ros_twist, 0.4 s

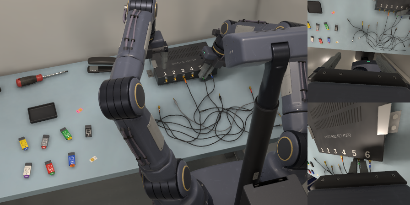R 605 -91 35, 0 44 -90, 0 -90 -44, 8. L 392 183 347, 0 0 -100, 0 -100 0, 110. Camera -687 410 1446, 64 -15 -75, -24 -97 -1

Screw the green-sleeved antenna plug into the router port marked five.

right_twist: {linear: {x: 0.001, y: -0.001, z: 0.000}, angular: {x: 0.01, y: 0.01, z: 0.00}}
right_gripper: {position: 0.023}
left_twist: {linear: {x: 0.000, y: -0.001, z: 0.000}, angular: {x: 0.00, y: 0.00, z: 0.00}}
left_gripper: {position: 0.110}
